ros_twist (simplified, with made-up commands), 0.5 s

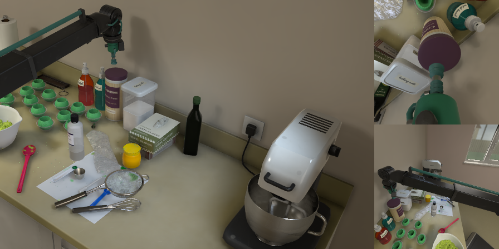R 795 690 250, 7 7 -100, -18 98 5, 40. Camera 654 -818 948, 25 81 -54, 97 -23 9

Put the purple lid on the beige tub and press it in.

twist: {linear: {x: -0.073, y: -0.066, z: 0.081}, angular: {x: 0.39, y: -0.43, z: 0.00}}
gripper: {position: 0.040}
